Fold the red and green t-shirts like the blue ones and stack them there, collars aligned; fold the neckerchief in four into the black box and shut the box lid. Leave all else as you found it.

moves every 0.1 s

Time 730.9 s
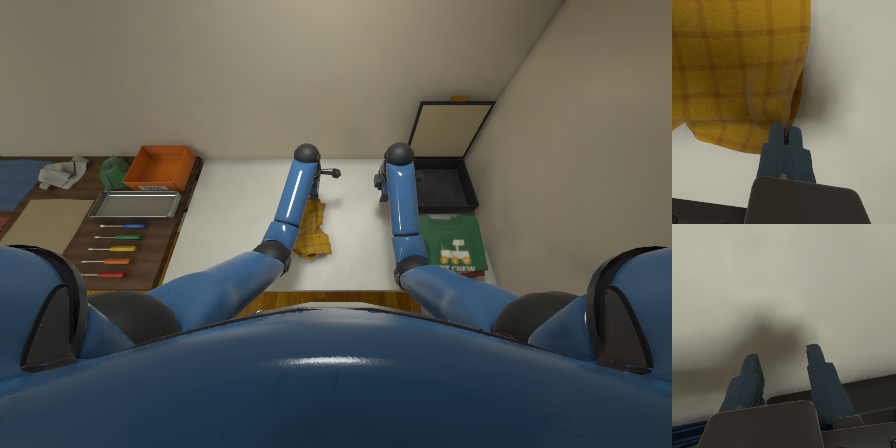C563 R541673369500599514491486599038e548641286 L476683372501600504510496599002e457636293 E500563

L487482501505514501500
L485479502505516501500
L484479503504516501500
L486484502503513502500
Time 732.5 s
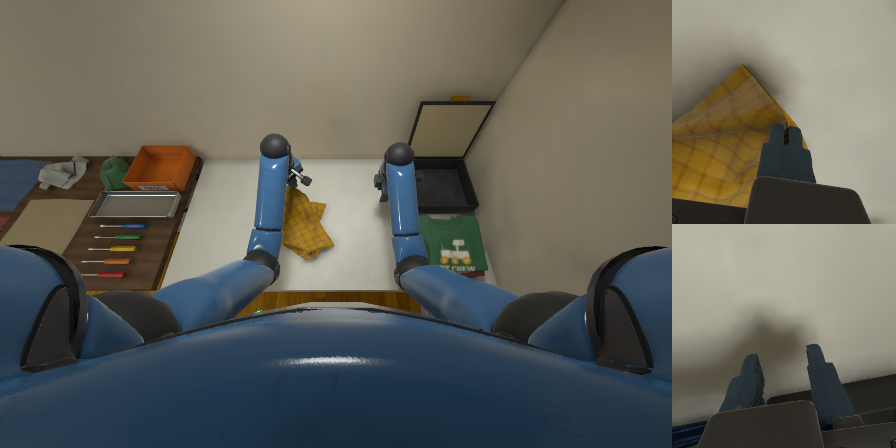C563 R541673369500599514491486599038e548641286 L458665374501598522574484566002e449640288 E500563

L491495500502511503500
L491495500503511503500
L490496500503512503500
L490496500502512503500
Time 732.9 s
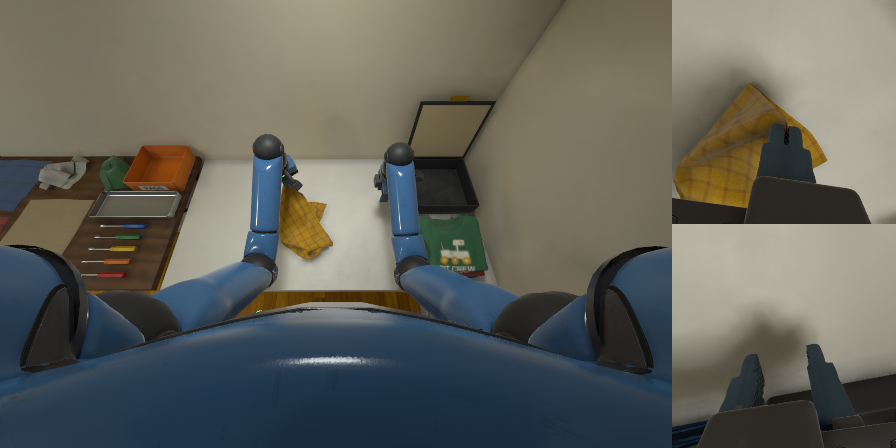C563 R541673369500599514491486599038e548641286 L454663374501597526585486551002e448640287 E500563

L491496501501512503500
L491497501501511503500
L491497501502511503500
R498500500 L491497500501512503500
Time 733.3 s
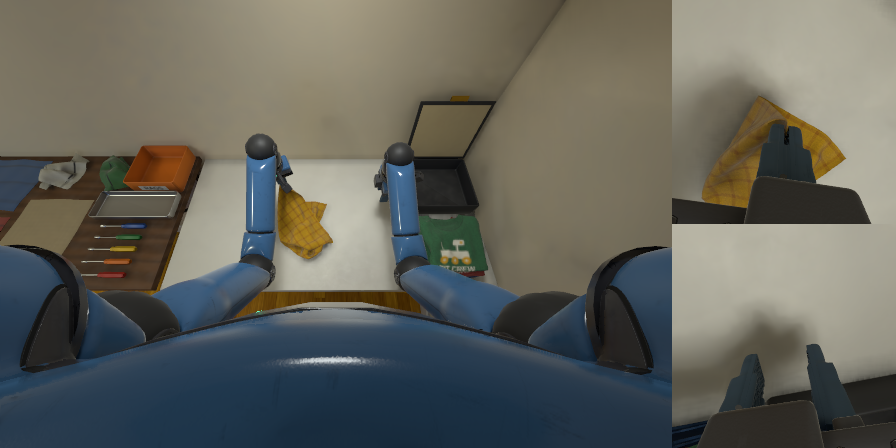C563 R541673369500599514491486599038e548641286 L450662375501596527593489535002e446641287 E500563

R496500500 L491498500501512504500
R496500500 L490499501500512504500
R496500500 L491499501500512503500
R493500500499501500500 L491499501500512503500
